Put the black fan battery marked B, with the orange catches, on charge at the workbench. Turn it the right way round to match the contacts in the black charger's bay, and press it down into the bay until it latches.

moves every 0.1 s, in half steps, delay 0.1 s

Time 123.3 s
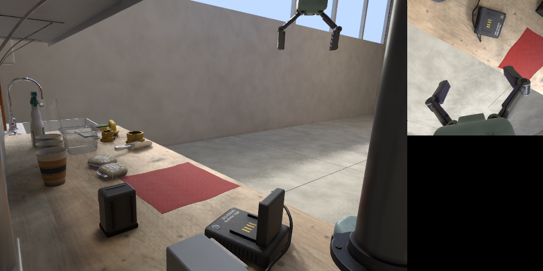C512 R555486394500600500401500515092e569446328

hold
R494504499500494500500
R485510497500484500500
R476516496500470500500
R472520494500454500500
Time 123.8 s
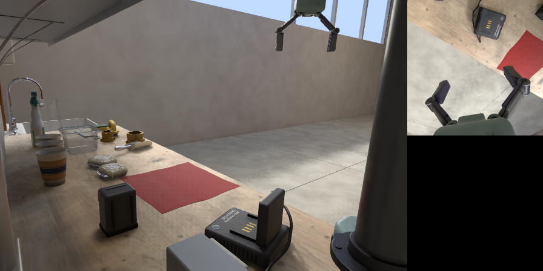C512 R554487394500600500401500511092e569446328

R467524493500440500500
R463528491500430500500
R460530491500426500500
R460530491500424500500
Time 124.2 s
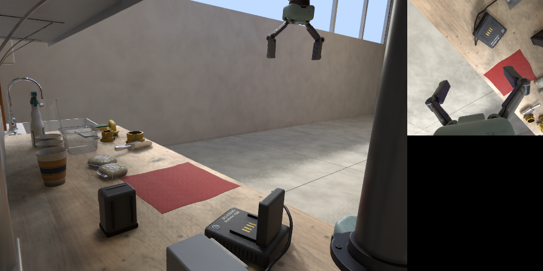C512 R548491392500600500404500472092e568446328

R461528492500428500500
R467526493500434500500
R469522493500448500500
R472520494500462500500
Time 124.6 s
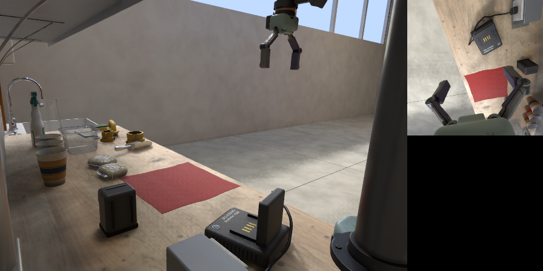C512 R542496391500600500422500437092e565446328

R479514496500476500500
hold
hold
hold
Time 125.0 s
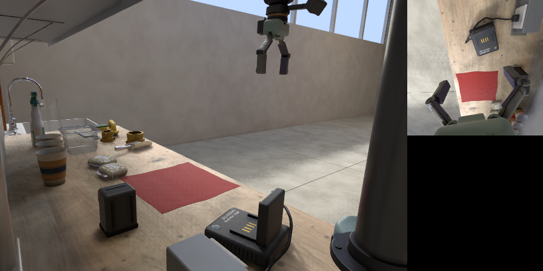C512 R538499390500600500435500424092e563446328

R484512502
R467524506501502502500
R442542510501504502500
R424554513502506503500
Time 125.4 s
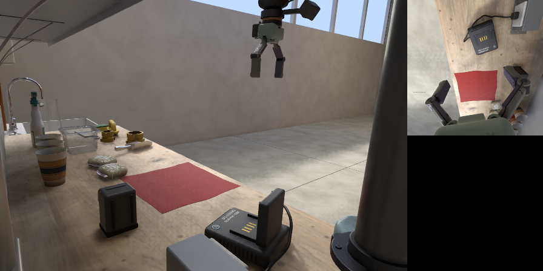C512 R534501391500600500435500424092e562447329

R405566515502506503500
R394574517504508505500
R387578514504510505500
R386578513505510506500
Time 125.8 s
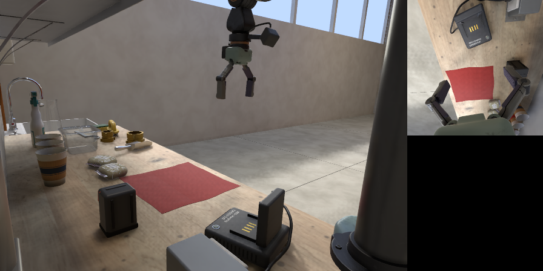C512 R518513394498600502431500427092e554450335

R382574508505510506500
R381572504505510506500
R379568498505510506500
R377566492506510505500
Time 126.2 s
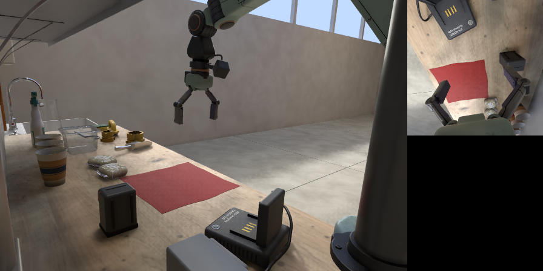C512 R497527395495600505427500432092e543457342

R376562487506510505500
R375558483506510505500
R376558480505510506500
R378560481504508505500
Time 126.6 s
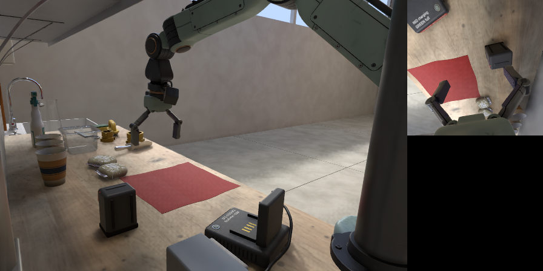C512 R474538393493599508423500436092e530468346

R395562483504506505500
R417564488504506502500
R448560495
R474552502
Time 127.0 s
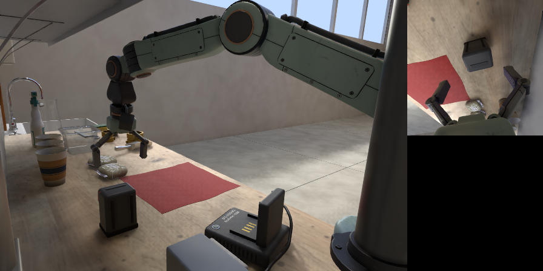C512 R458547390492599511421500439092e517484347

R491532505
hold
R500504500
hold
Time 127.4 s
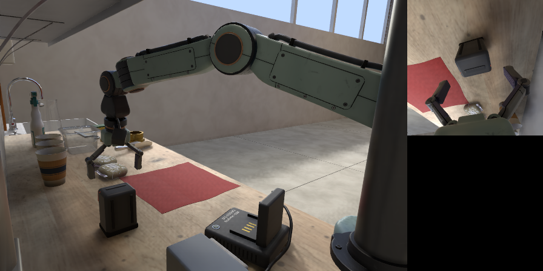C512 R454554391492599511420500440092e514491348

hold
R501520504498498501500
R502542506
R499562508
R496568505500498500500
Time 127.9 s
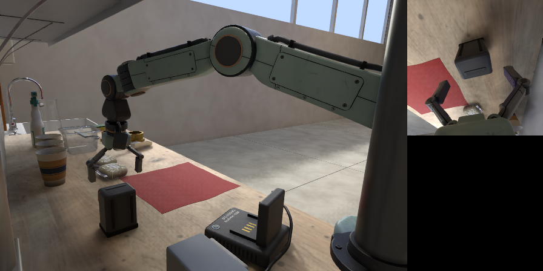C512 R455558391491599511420499440092e514492349

R495562506
R495552506
R496536505
R497524502
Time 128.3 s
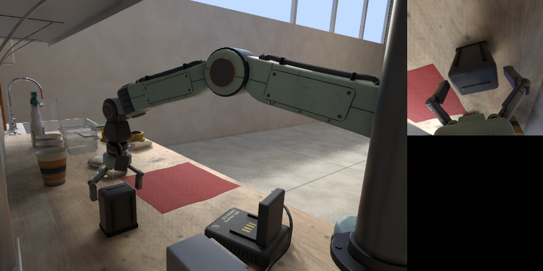C512 R454569392491599511421499439092e512499351

R498512501
hold
hold
R500500500500500500460
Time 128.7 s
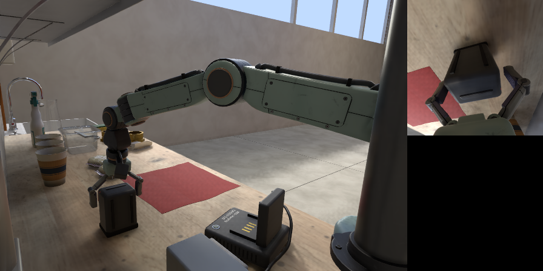C512 R454572393491599511421499439092e512502351

R500500500500500500460
R500500500500500500460
R500500500500500500460
R500500500500500500460
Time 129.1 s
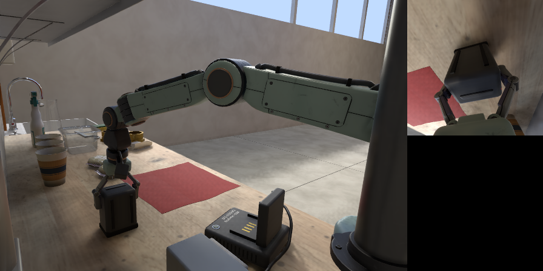C512 R454572393491599511421500439073e512502351

R499500498500500500490
R499500498500500500490
R499500498500500500490
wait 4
R502482499
R504464499
R524438499501498502500
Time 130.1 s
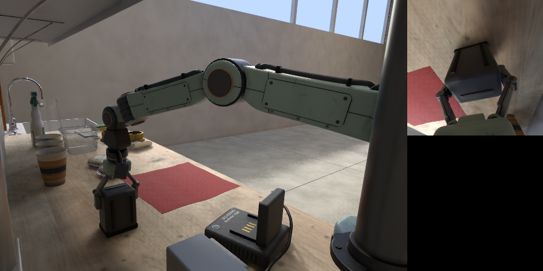C512 R454572392491599511421500439073e512502351

R548426496501496502500
R582428492500492500500
R609444486500488500500
R623458485500486500500
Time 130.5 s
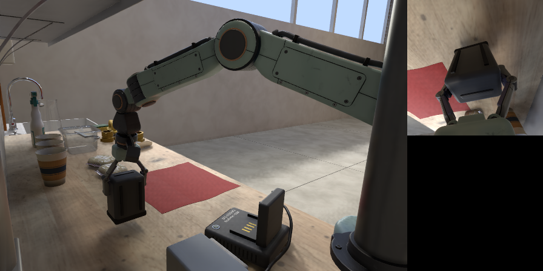C512 R461562392491599511422499437073e517486349

R626464483500484500500e566402471
R626460483500484500500
R625456484500484500500
R623452485502486499500
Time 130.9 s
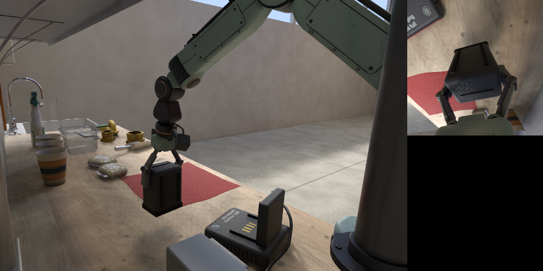C512 R483555389490599510429499430073e529468345

R621448487502486499500
R620444485500484500500
R617442485500484500500
R606446486500486500500
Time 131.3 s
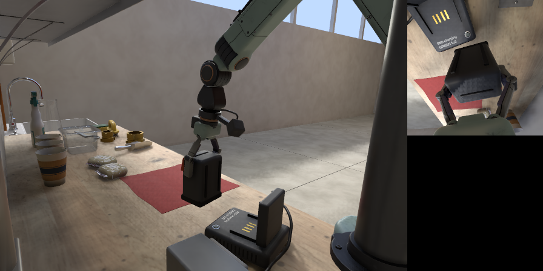C512 R505547386489599509435500424073e543456339

R593452489500490500500
R572460492
R555468495500496500500
R530478499
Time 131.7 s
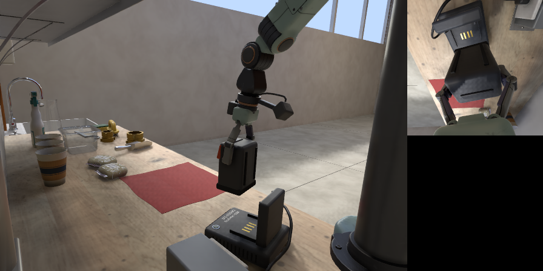C512 R523540383488599508441499419073e555449332

hold
R503492500
hold
hold
R503510498502500499500
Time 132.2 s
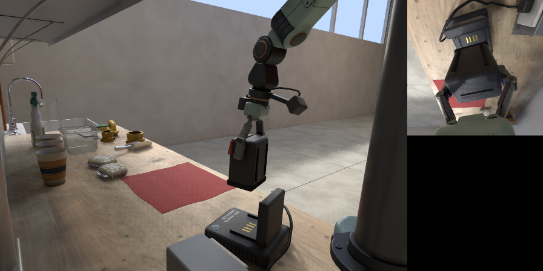C512 R526538383488599508441499419073e557448330

R505530496500502497500
R509552493
R512566493
R512570493
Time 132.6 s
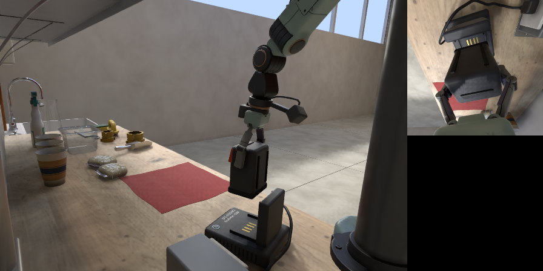C512 R527542382489599508441500419073e555449332

R509568493
R508556494
R508546494
R505532496
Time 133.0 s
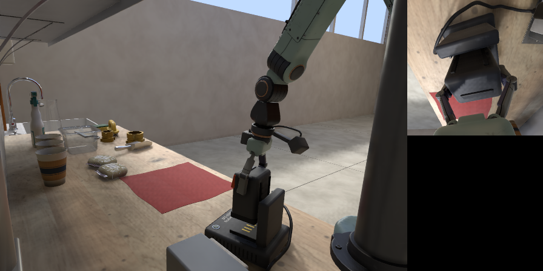C512 R529555381489599508441500419073e550453339

R502522499
R500514500
R501512502
R500510500
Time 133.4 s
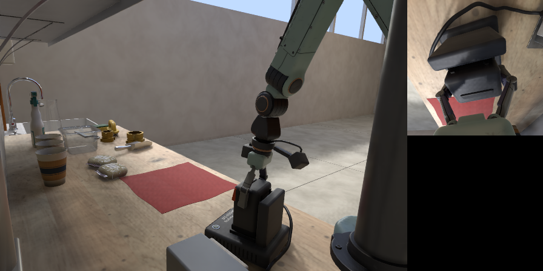C512 R530562381489599508441500419073e547456343

R500514500e482512509
R501516502e482512509
R501514502e485512509
R501506502e493506508
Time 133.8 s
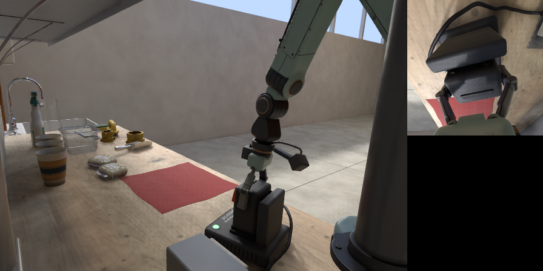C512 R529563381489599508441500419073e546456343

R501498502
R501492502
R501488502
hold
hold
hold
R500494500500500500500
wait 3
R500500500500500500519
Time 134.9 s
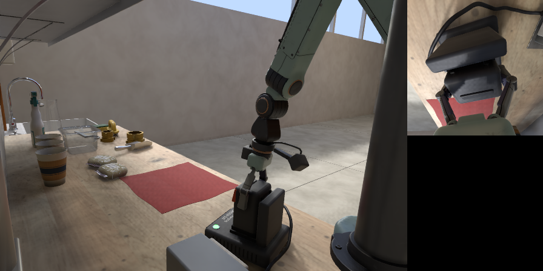C512 R530563381489599508441500419073e546456343

hold
hold
hold
R500494497
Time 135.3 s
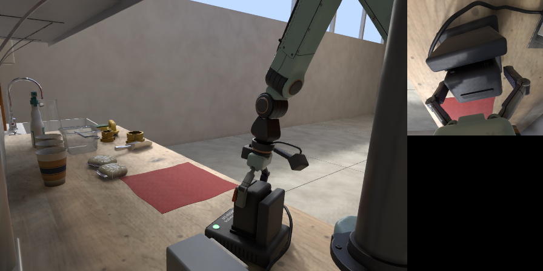C512 R529563381489599508441500419092e546456343

R503480498502500499500
R505458496
R508432497
R509412493
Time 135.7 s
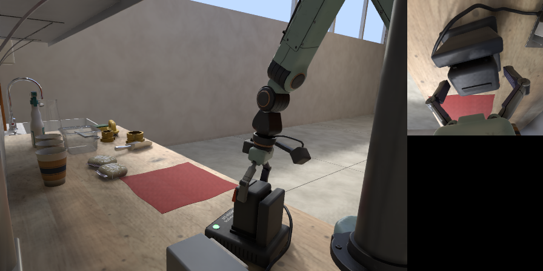C512 R530558380489599509441501420092e548454340

R511400491
R511404491
R509416493
R506438495
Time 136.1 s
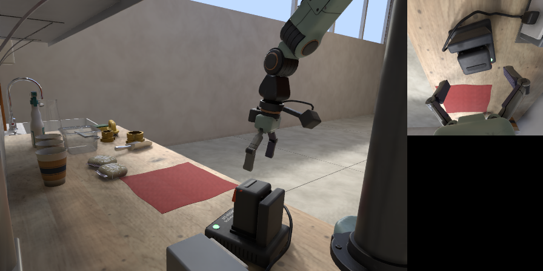C512 R532541379489599509441501419092e558448329

R503464498
hold
hold
hold
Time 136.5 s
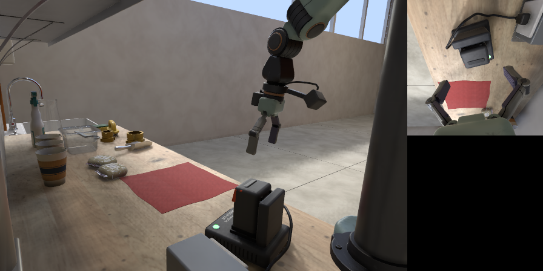C512 R533535378489599509441501419092e563446325

hold
hold
hold
hold
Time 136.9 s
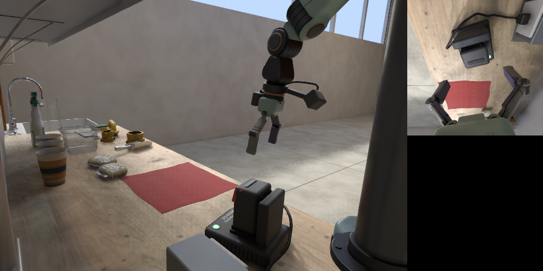C512 R533535379489599509441501419092e563446325

hold
hold
hold
hold
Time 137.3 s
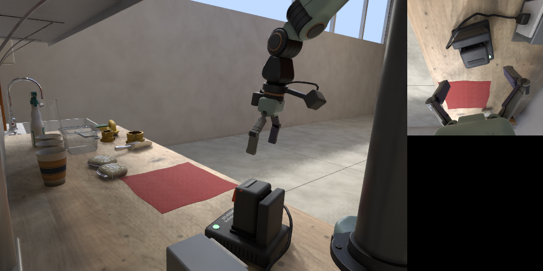C512 R533535379489599509441501419092e563446325

done
